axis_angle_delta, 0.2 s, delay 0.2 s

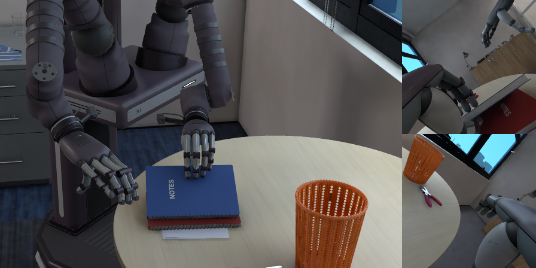R 489 -660 871, 33 -7 -94, 92 -19 34, 114, tips 15 -48 120, 21 133 124, 4 134 124, -13 134 119, -31 134 100. L 509 -376 808, 38 -54 -75, -43 61 -66, 16, tips 16 -27 139, 22 -58 141, 5 -57 140, -12 -56 135, -27 -57 121. Camera 1252 -1554 1589, -47 77 -43, 84 54 4

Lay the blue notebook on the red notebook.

right position: 0.0 0.0 0.0; thumb: 0.1 -0.1 -0.1; index: 0.0 0.0 0.0; middle: 0.0 0.0 0.0; ring: 0.0 0.0 0.0; little: 0.0 0.0 0.0
left position: -0.5 0.5 -1.6; rotation: 0.82 0.57 -0.01 11.3; gripper: 5.3; thumb: -0.1 2.5 0.0; index: -0.1 -1.6 0.0; middle: 0.0 -1.8 0.1; ring: 0.0 -2.0 0.1; little: 0.0 -2.1 0.0
